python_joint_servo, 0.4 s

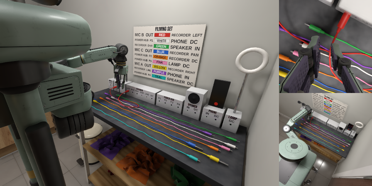R joints -78 107 77 96 -103 -100 -46, 681 248 943, 4 9 -100, 43 -90 -6, 18. Torso joints 583. Base. Camera 59 -414 1252, 73 58 -37, 63 -78 3
arm.servo_j([-1.362, 1.868, 1.352, 1.684, -1.797, -1.737, -0.808])
arm.gripper.move(0.018)
torso.move(0.583)
base.move(0.000, 0.000, 0.000)

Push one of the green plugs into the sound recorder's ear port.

arm.servo_j([-1.364, 1.881, 1.374, 1.670, -1.809, -1.709, -1.096])
